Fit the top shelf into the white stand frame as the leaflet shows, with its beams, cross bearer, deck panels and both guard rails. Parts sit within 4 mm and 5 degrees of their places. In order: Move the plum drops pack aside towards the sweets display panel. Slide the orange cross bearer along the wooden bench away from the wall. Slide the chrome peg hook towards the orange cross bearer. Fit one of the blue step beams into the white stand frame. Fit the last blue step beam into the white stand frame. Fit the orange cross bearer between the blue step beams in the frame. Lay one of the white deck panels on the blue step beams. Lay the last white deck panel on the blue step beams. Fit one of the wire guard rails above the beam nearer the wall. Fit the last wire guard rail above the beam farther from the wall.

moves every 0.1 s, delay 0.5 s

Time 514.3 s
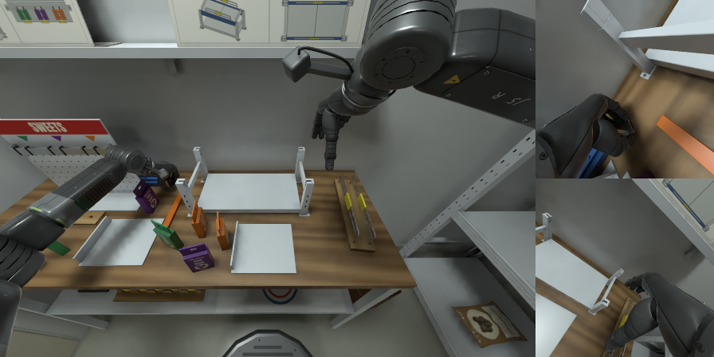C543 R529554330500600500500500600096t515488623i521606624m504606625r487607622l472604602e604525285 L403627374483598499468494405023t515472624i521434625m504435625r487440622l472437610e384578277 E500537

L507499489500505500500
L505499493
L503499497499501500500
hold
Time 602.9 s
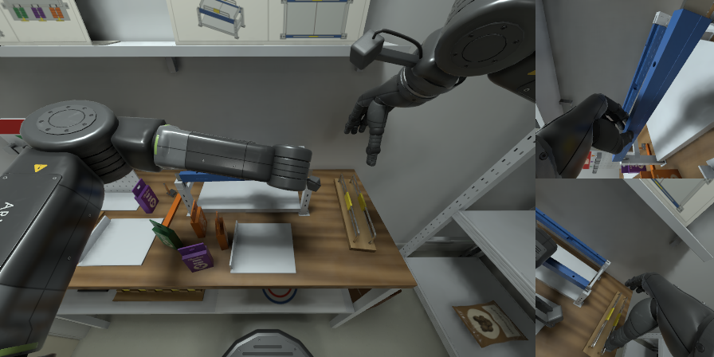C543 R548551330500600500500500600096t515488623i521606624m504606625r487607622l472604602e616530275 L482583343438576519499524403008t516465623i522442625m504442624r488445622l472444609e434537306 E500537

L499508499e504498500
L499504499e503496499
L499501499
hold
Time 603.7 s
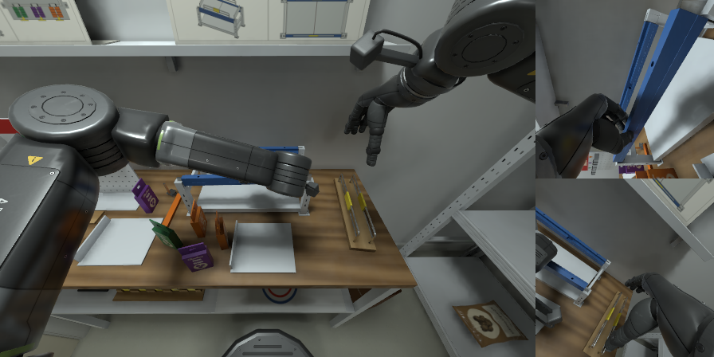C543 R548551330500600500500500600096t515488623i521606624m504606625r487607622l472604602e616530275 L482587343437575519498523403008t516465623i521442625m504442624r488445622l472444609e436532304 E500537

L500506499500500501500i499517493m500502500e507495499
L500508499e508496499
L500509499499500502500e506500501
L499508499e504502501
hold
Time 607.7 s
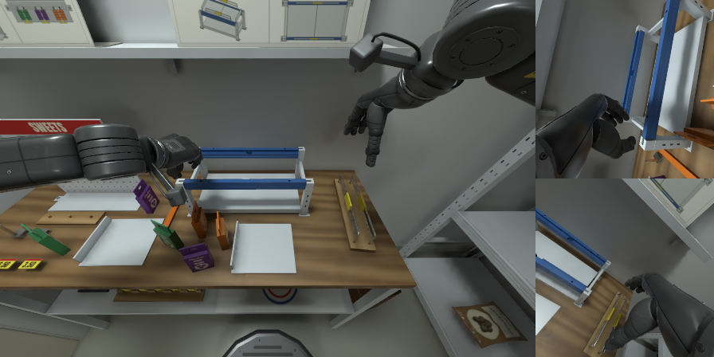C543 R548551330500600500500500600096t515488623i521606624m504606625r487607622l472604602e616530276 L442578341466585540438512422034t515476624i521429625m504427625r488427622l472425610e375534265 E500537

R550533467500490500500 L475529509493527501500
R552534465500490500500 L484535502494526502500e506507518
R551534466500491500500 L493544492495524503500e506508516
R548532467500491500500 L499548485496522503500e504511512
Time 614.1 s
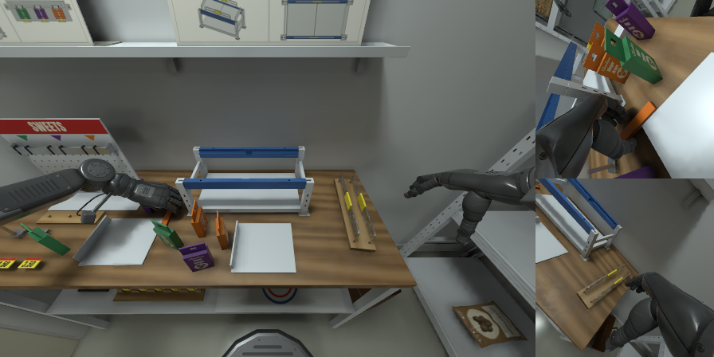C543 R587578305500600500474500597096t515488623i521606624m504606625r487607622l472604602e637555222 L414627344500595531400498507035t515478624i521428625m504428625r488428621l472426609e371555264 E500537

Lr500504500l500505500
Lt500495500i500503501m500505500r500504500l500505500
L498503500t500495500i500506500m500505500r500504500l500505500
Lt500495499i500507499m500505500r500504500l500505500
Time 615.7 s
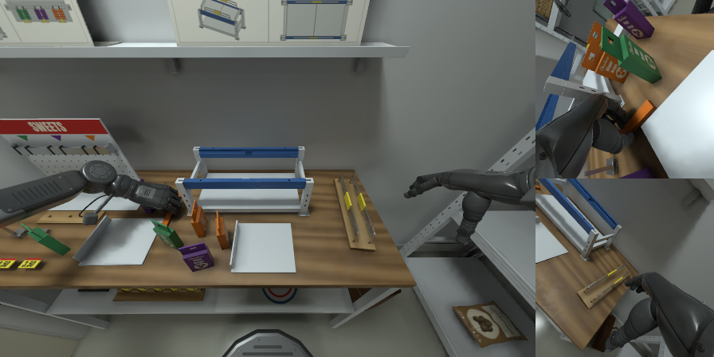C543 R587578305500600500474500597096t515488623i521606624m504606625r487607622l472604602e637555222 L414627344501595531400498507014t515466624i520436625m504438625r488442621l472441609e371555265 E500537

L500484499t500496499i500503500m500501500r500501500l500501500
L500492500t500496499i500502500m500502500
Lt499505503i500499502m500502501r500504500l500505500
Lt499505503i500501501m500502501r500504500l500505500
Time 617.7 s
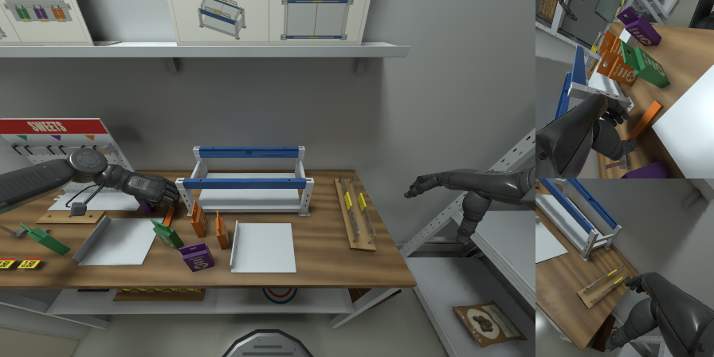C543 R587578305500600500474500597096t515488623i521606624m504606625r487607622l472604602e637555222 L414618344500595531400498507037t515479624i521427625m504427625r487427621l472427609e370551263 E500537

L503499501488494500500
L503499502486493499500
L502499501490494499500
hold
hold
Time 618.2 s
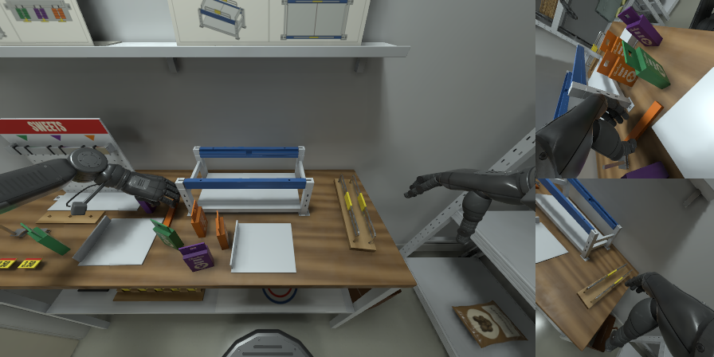C543 R587578305500600500474500597096t515488623i521606624m504606625r487607622l472604602e637555222 L414618344500596529400498506038t515480624i521427625m504427625r488426621l472424609e370551263 E500537

hold
hold
L500506500
L500512500
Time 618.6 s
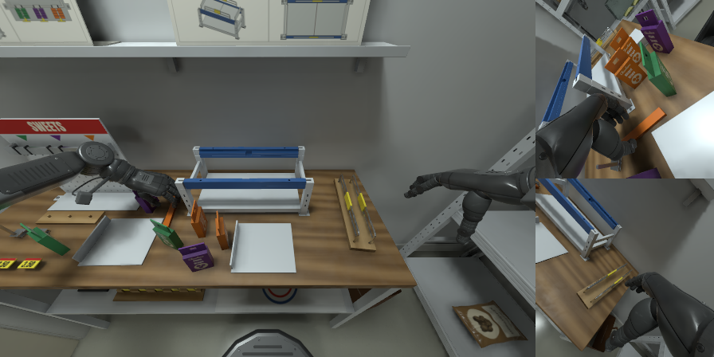C543 R587578305500600500474500597096t515488623i521606624m504606625r487607622l472604602e637555222 L415618343499599514400499498038t515480624i521427625m504427625r488426621l472424609e373550268 E500537

L500520500
L500522500t500498500i500503500m500503500r500502500l500502500
L500519500t500497500i500502500m500501500r500503500l500503500
L500510500t500491499i500504500m500502500e502501504
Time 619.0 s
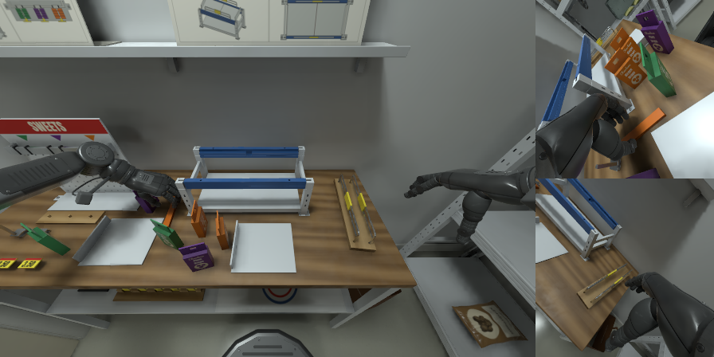C543 R587578305500600500474500597096t515488623i521606624m504606625r487607622l472604602e637555222 L415618344499599514400499498038t515480624i521427625m504427625r488426621l472424609e373550268 E500537

L500504500t500500501i500501500
Lt500495499i500503499m500502499
Lt500503500i500500501m500501500
Lt500498500i500502500m500502500r500502500l500503500
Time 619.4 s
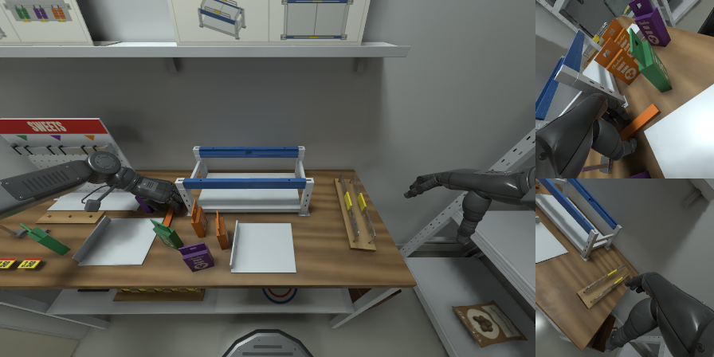C543 R587578305500600500474500597096t515488623i521606624m504606625r487607622l472604602e637555222 L415626343499599514400499498036t515479624i521428625m504428625r488427621l472425609e374553269 E500537

Lt500498501i500504501m500504501r500504500l500505500
Li500505500m500504500r500504500l500505500
Lt500496500i500506500m500505500r500504500l500505500
Lt500495500i500508499m500505500r500504500l501506500
Lm500505500r500504500l501506500
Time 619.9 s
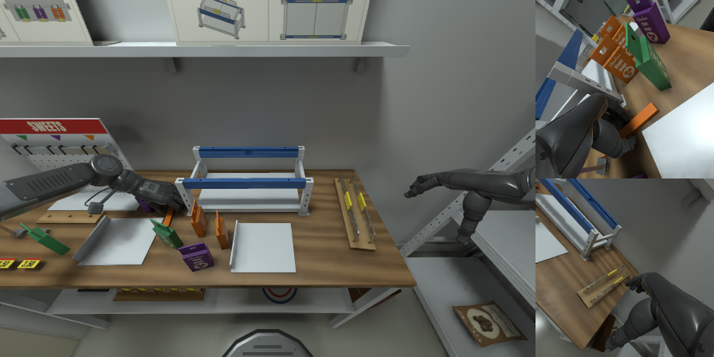C543 R587578305500600500474500597096t515488623i521606624m504606625r487607622l472604602e637555222 L415627344499599514400500498029t515474624i521430625m504430625r488429621l472427609e374554270 E500537

Lt500496500i500507500m500505500r500504500l500506500
Lt500498499i500503499m500501499r500506500
Lt500491497i500505498m500502499
Lt501484495i500508497m500503498
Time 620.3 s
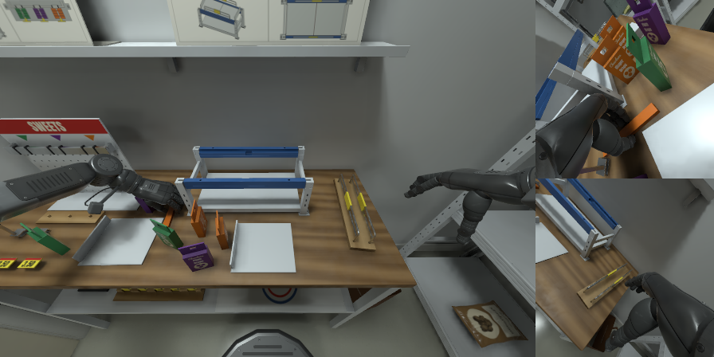C543 R587578305500600500474500597096t515488623i521606624m504606625r487607622l472604602e637555222 L415627344499599514400500498024t515472625i521433626m504434625r488434621l472433609e374553270 E500537

L498501499t501483494i500510497m500504498
L498498499t501484495m500505498r500501500
L498493499r500502499
L499483500i499511497
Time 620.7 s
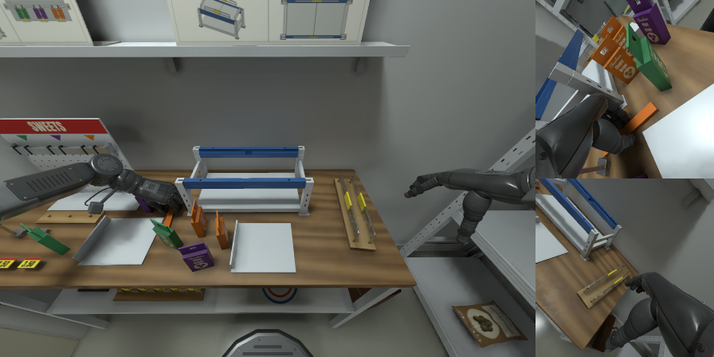C543 R587578305500600500474500597096t515488623i521606624m504606625r487607622l472604602e637555222 L415627344499599514400500498017t515470625i521437626m504438626r488439621l472440609e374553270 E500537

L500475500t501488496i499509497r500501500
L501477500t501490497i500508498m500504499
L500484499t501488496m500505498
Lt501486496i500509497r500501500
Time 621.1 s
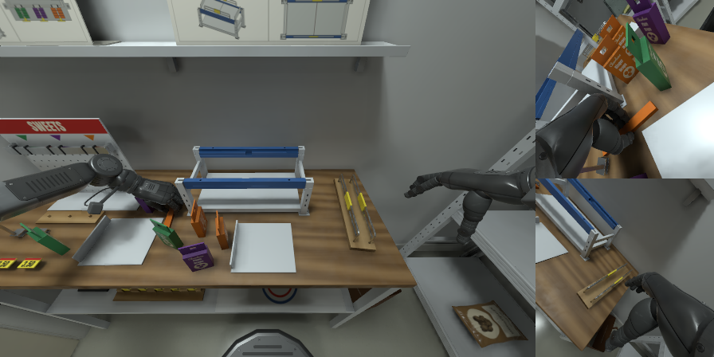C543 R587578305500600500474500597096t515488623i521606624m504606625r487607622l472604602e637555222 L415627343499599514400499498015t515467624i521436625m504437625r488442621l472441609e374553270 E500537

Lt501485495i499510497
L500499500m501505498r500502499
hold
hold
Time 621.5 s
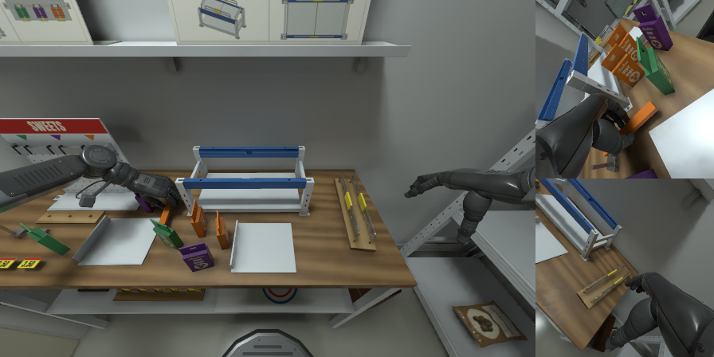C543 R587578305500600500474500597096t515488623i521606624m504606625r487607622l472604602e637555222 L415620344499599514400499498015t515467624i521437625m504438625r488443621l472441609e373551268 E500537

L499488499
L498476497
L496457495e496485491
L496445494500501500500e497480491
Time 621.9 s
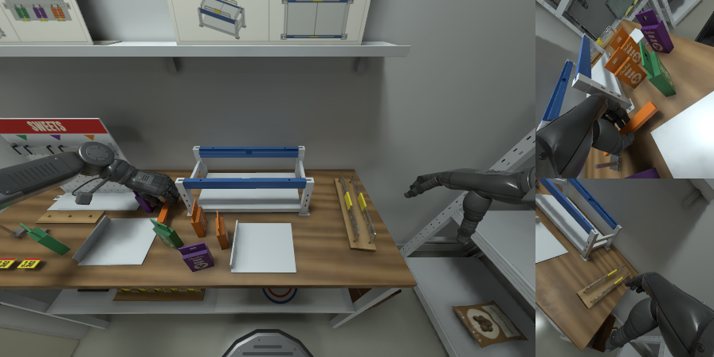C543 R587578305500600500474500597096t515488623i521606624m504606625r487607622l472604602e637555222 L415618343499599514400499498015t515467624i521437625m504438625r487443621l472441609e373551268 E500537

L500440495
L507444497
L517454502
L528461506500501500500
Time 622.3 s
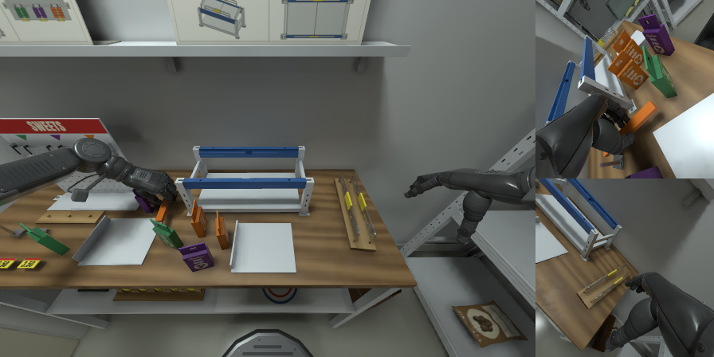C543 R587578305500600500474500597096t515488623i521606624m504606625r487607622l472604602e637555222 L414614343499599514400499498015t516467624i521437625m504438625r487443621l472441609e373549267 E500537

L540472511500502499500e515484519
L550479514501503499500e520483525
L557489517501503499500e524486529
L560495518501503498500e527490531
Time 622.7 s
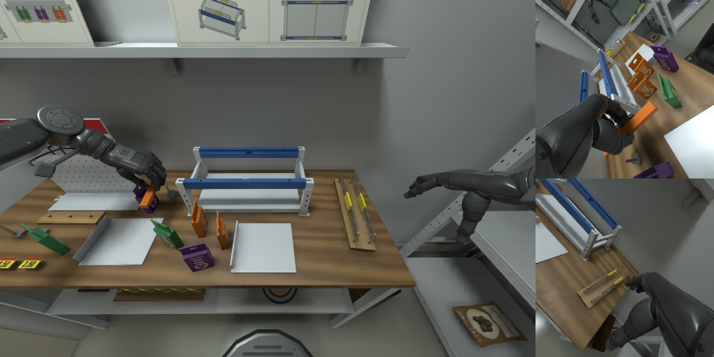C543 R587578305500600500474500597096t515488623i521606624m504606625r487607622l472604602e637555222 L414592342499599514400499498015t516467624i521437625m504438625r487443621l472441609e372543264 E500537

L561502518501503498500e530495533
L561506519501503498500e533498533
L561506520501503498500e537500534
L560504522501502498500e541499532
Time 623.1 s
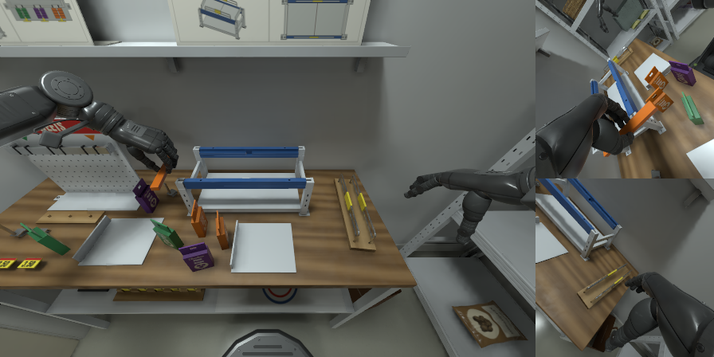C543 R587578305500600500474500597096t515488623i521606624m504606625r487607622l472604602e637555222 L429579345500599515400500501015t516467624i521437625m504438625r487443621l472441609e377536271 E500537

L558504521501502498500e543500530
L553506519
L537507513501501499500
L517509506
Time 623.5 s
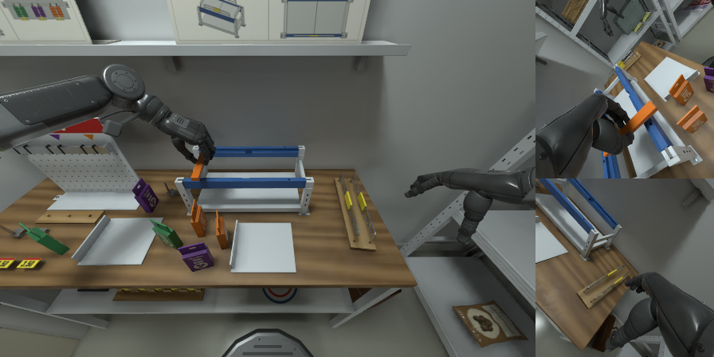C543 R587577304500600500474500597096t515488623i521606624m504606625r487607622l472604602e637555222 L454579353502599515400502505015t516467624i521437625m504438625r487443621l472441609e389533284 E500537

L503506502
hold
hold
hold
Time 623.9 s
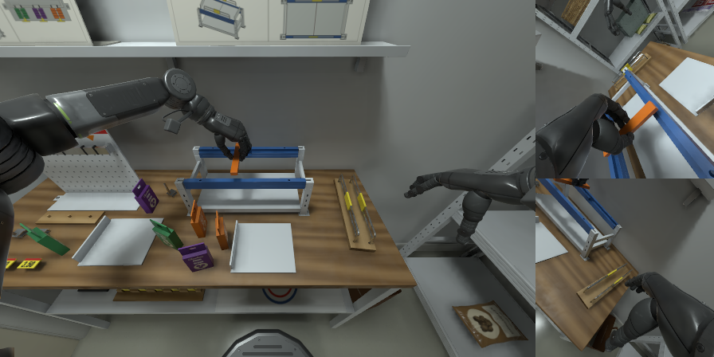C543 R587578305500600500474500597096t515488623i521606624m504606625r487607622l472604602e637555222 L478582362505599515400504508015t516467624i521437625m504438625r487443621l472441609e407534297 E500537

hold
hold
L498498498
L497498498
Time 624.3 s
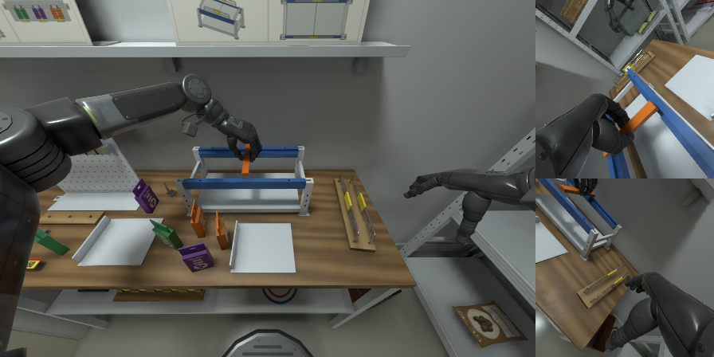C543 R586578305500600500474500597096t515488623i521606624m504606625r487607622l472604602e637555222 L483585364505599516400504508015t516467624i521437625m504438625r487443621l472441609e411536299 E500537

hold
hold
hold
hold
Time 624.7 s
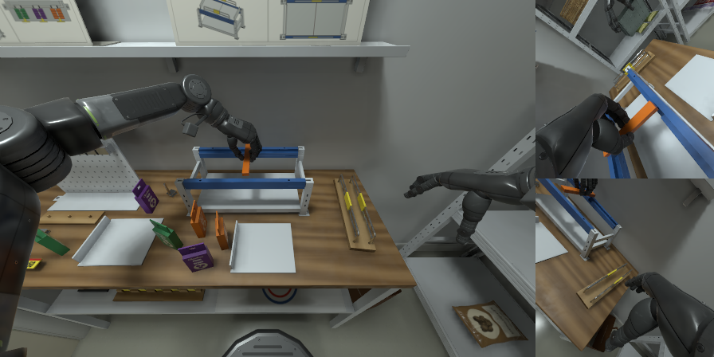C543 R587578305500600500474500597096t515488623i521606624m504606625r487607622l472604602e637555222 L483585364505599516400504508015t516467624i521437625m504438625r487443621l472441609e411536299 E500537

L499500499500501501500
L499501500
L500502500500501502500
L499504500
L499505499
L498508499
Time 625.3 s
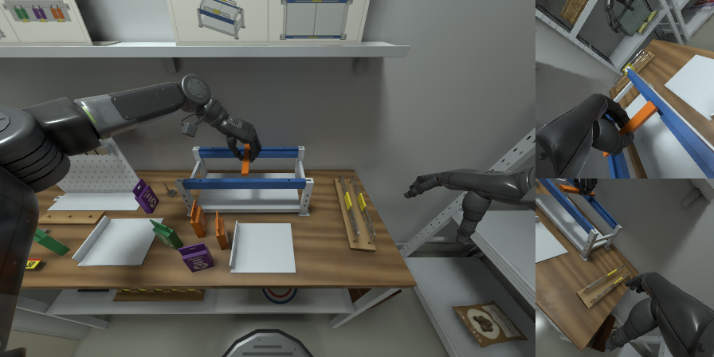C543 R587578305500600500474500597096t515488623i521606624m504606625r487607622l472604602e637555222 L482585363505599516400504508015t516467624i521437625m504438625r487443621l472441609e410536299 E500537

L499509499
L499509499
L499508499
Le501500501
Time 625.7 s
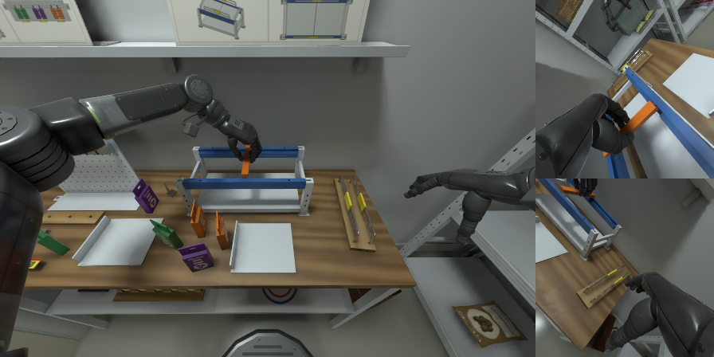C543 R587578305500600500474500597096t515488623i521606624m504606625r487607622l472604602e637555222 L482586364503599516400502510015t516467624i521437625m504438625r487443621l472441609e412536300 E500537

Lt500486496
hold
hold
L499499499
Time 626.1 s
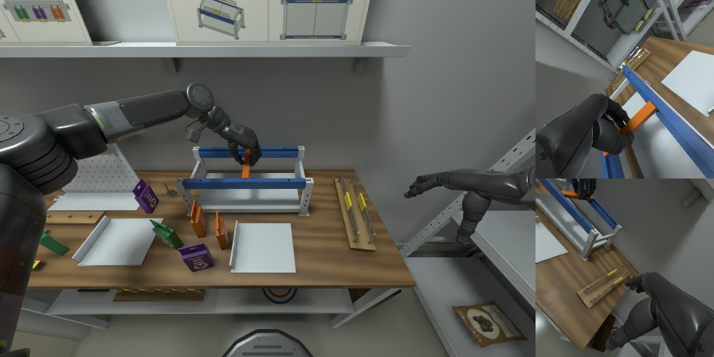C543 R587578305500600500474500597096t515488623i521606624m504606625r487607622l472604602e637555222 L482590364503599516400502510015t516467624i521437625m504438625r487443621l472441609e411538300 E500537

hold
L499500499
L499501499500500501500
L500503499
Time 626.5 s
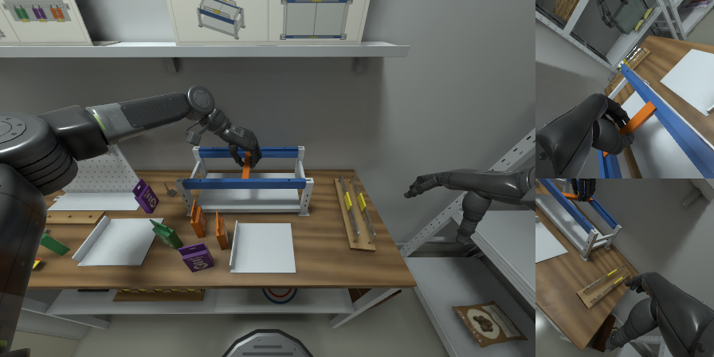C543 R587578305500600500474500597096t515488623i521606624m504606625r487607622l472604602e637555222 L482591364503599516400502510015t516468624i521437625m504438625r487443621l472441609e411538300 E500537

L500503499501500501500
L499502498501500501500
hold
hold
L499500499
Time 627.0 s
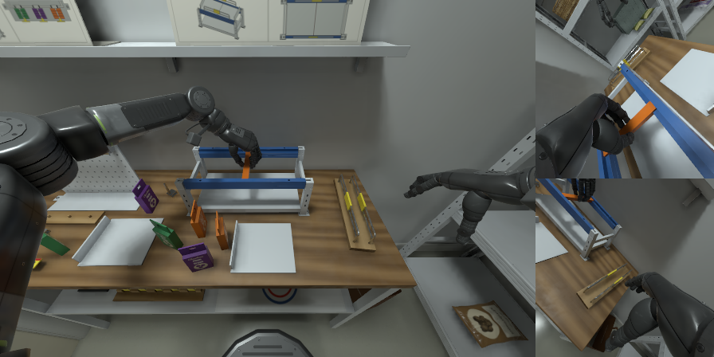C543 R587578305500600500474500597096t515488623i521606624m504606625r487607622l472604602e637555222 L482592364503599516400501510015t515468624i521437625m504438625r487443621l472441609e411538300 E500537

hold
Lt500492498i500505499m500502499r500501500
Lt500499500i500501500m500501500r500500501
Lt500501500i500499500m500499500r500499500l500499500
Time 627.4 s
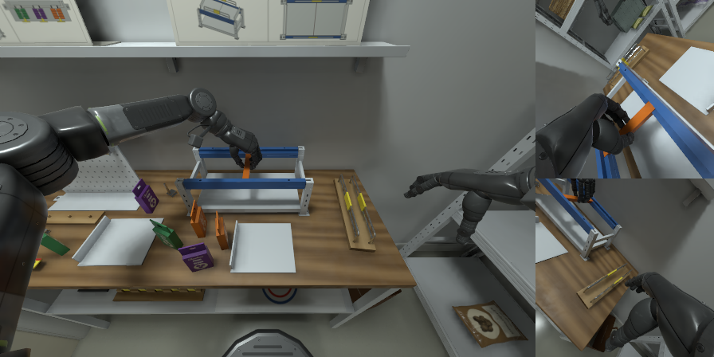C543 R587578305500600500474500597096t515488623i521606624m504606625r487607622l472604602e637555222 L482593364501599517400500510017t515469625i521436626m504438625r487444621l472441609e411538300 E500537

Lt500501500i500498500m500498500r500498500l500498500
Lt500502500i500498500m500497500r500497500l500497500
Lt500503500i500497500m500497500r500496500l500496500
Lt500509500i500492500m500492500r500485500l500489500
Lt500509500m500492500r500487500l501489500
Lr500489500l501490500
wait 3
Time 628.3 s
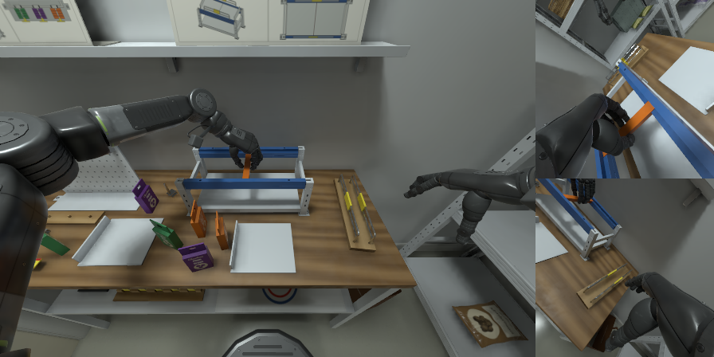C543 R587578305500600500474500597096t515488623i521606624m504606625r487607622l472604602e637555222 L482593363501599516400500510023t515472625i521433626m504434625r487440621l472437609e411538300 E500537

L499495499
L499489499
L492483499
L480479497500500499500e487491491
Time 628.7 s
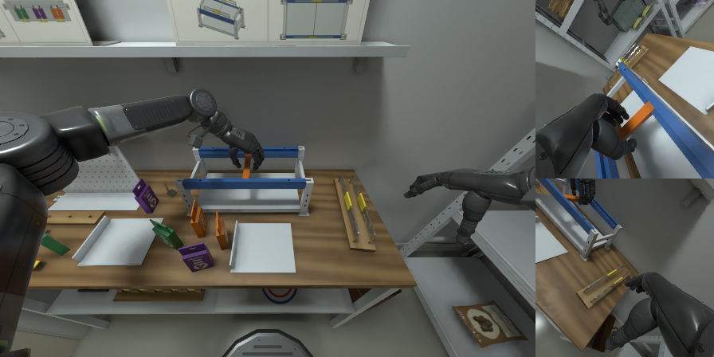C543 R587578305500600500474500597096t515488623i521606624m504606625r487607622l472604602e637555222 L482593363501599516400500510038t515480625i521427626m504427625r487426621l473425610e411538300 E500537

L463481495501500497500t500494500i500506500m500505500r500504500l500503500e473495485
L448488493501500496500e464500480
L446496492501500496500m500505500r500504500l500503500e464506480
L457497494t500495499i500503499m500501500r500503500l500503500e474505484
L474499495t500499500i500501500m500501500e485503490
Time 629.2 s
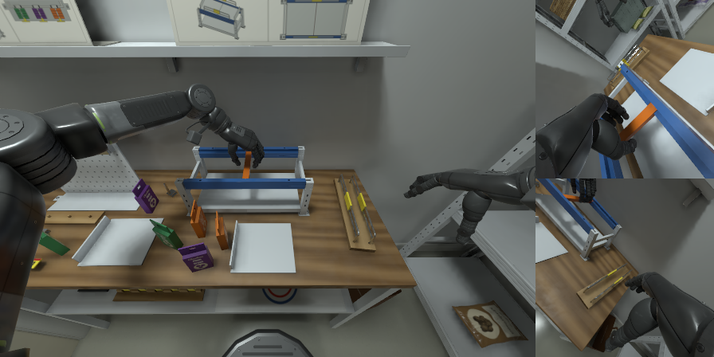C543 R587578305500600500474500597096t515488623i521606624m504606625r487607622l472604602e637555222 L482590363501599516400500510038t515480625i521427626m504427625r487426621l473425610e411537300 E500537

L489498498500501500500
Li500499500
hold
hold
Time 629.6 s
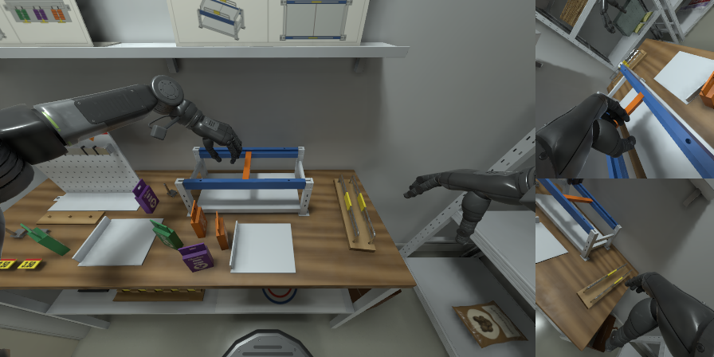C543 R586578305500600500474500597096t515488623i521606624m504606625r487607622l472604602e637555222 L464585362506598518401504510028t515474625i521432626m504432625r487430621l473428610e399537293 E500537

B500501500
B500509500
B499523500
L496500499 B499539501
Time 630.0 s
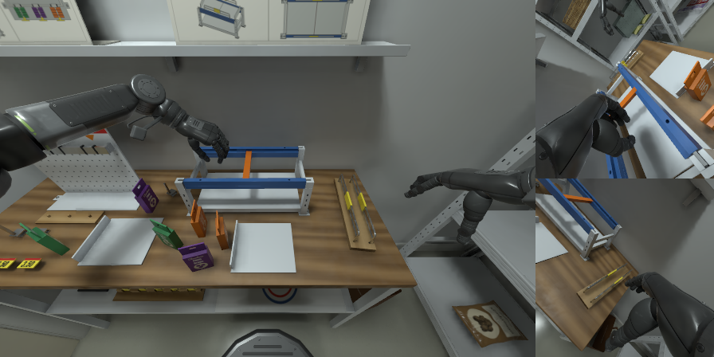C543 R587578305500600500474500597096t515488623i521606624m504606625r487607622l472604602e637555222 L458584360507598518401505510026t515473624i521433626m504433625r487432621l473430610e395537290 E500537

B499550501
B498557501
B498556500
B499549501
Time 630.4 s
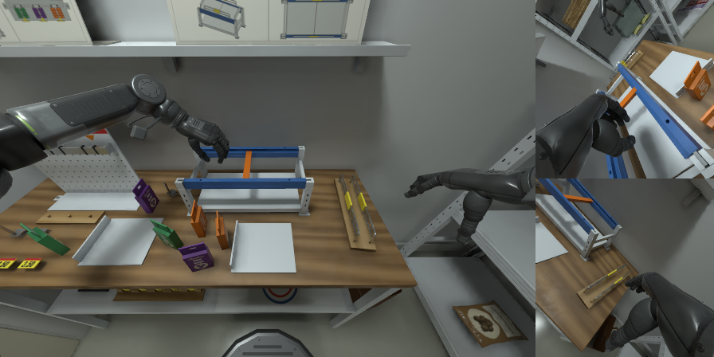C543 R586578305500600500474500597096t515488623i521606624m504606625r487607622l472604602e636555222 L457584360506598518401504510026t515474625i521433625m504433625r487432621l473430610e394537290 E500537

B499536501
B499521500
hold
hold
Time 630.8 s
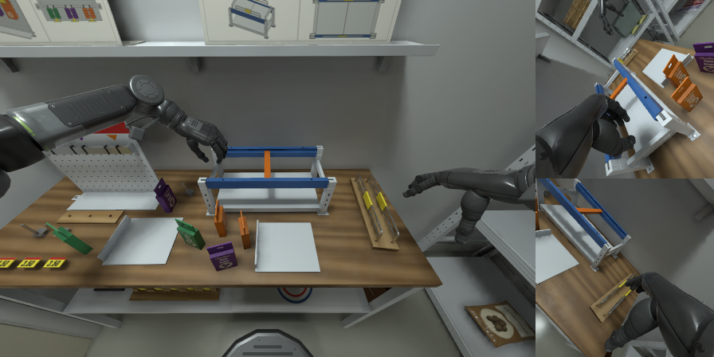C543 R586577305500600500474500597096t515488623i521606624m504606625r487607622l472604602e637555222 L457584360507598518401505510026t515474625i521433625m504433625r487432621l473430610e394537289 E500537

hold
hold
hold
hold
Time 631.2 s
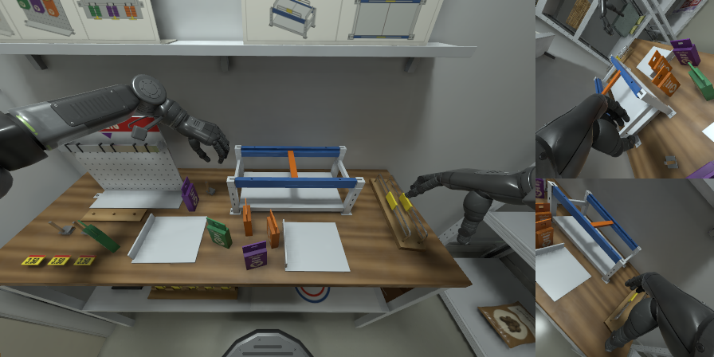C543 R588577305501600500474500597096t515488623i521606624m504606625r487607622l472604602e639555221 L458584360507598518401505510026t515474625i521433625m504433625r487432621l473430610e397537290 E500537

hold
hold
hold
L491498493499500499500
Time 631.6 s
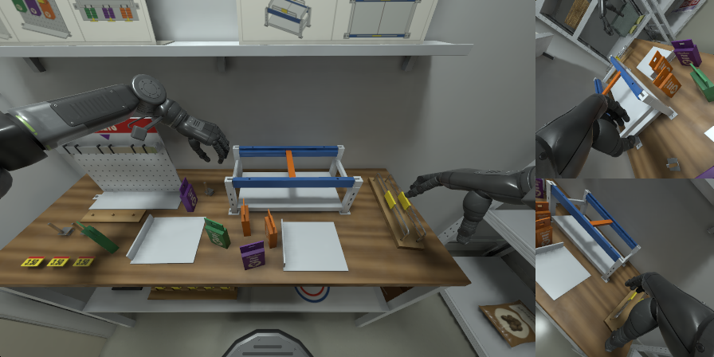C543 R586578305500600500474500597096t515488623i521606624m504606625r487607622l472604602e636555222 L457584360506598518401505511026t515474625i521433625m504433625r487432621l473430610e394537290 E500537

L480498486499501497500
L463496476497502495500
L453496468496503493500e466509469
L447499463494504492500e466510465
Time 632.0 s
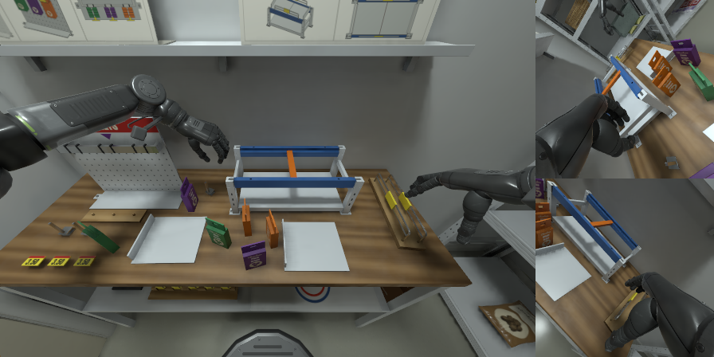C543 R587578305500600500474500597096t515488623i521606624m504606625r487607622l472604602e637555222 L458584360507598518401505510026t515474625i521433625m504433625r487432621l473430610e395537290 E500537

L447503461493504490500e469515466
L448509461492505489500e473518467
L450516461491505489500e477519468
L454524464492505490500e483517475
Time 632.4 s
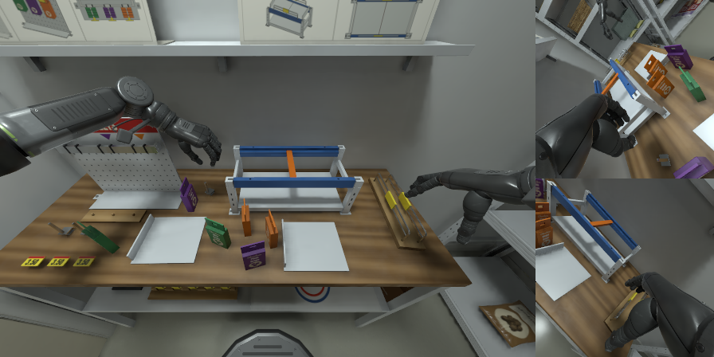C543 R587578305500600500474500597096t515488623i521606624m504606625r487607622l472604602e637555222 L451584355510598516401508512026t515474625i521433625m504433625r487432621l473430610e388539285 E500537

L456532466492505491500
L459538469493504491500
L462542471494503492500
L469543476495503494500
